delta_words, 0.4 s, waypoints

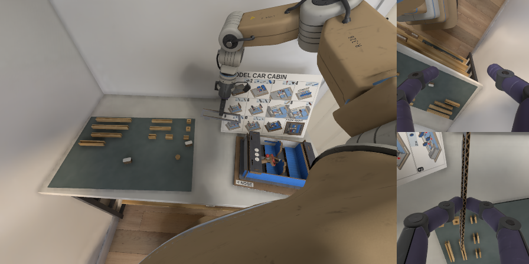R 100 468 482, -2 100 -6, -22 -6 -97, 0, tips 0 -7 146, 0 9 147. L -339 146 -92, -1 100 0, -87 -1 -49, 60, tips 0 39 146, 0 -38 146. Base. Head -31 52. Camera 649, 0 78 62, 100 0 0

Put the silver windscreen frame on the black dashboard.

R right 43 up 10 near 52 tipaway 1 ccw 34t500506497i500490495 L right 0 open 1t500500500i500500500 B500500500
